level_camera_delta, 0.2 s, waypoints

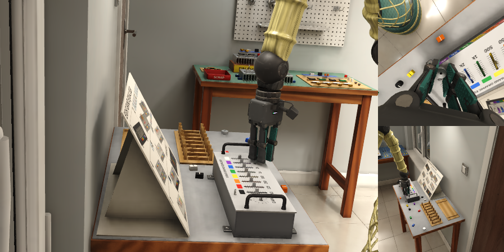R 224 435 1304, 0 100 -1, -73 -1 -68, 20. Camera 517, 2 28 96, 100 -7 0

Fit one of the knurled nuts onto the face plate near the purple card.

R501506502501554500480
